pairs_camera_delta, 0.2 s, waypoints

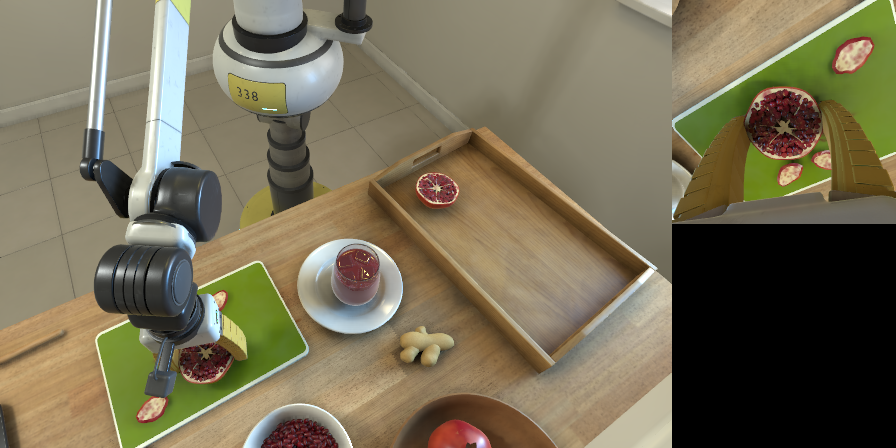R -199 210 610, -2 58 81, -98 16 -14, 79. Camera 648, 3 -59 -81

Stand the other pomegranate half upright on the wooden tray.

position x=+1 y=-7 z=-9 grip=-4
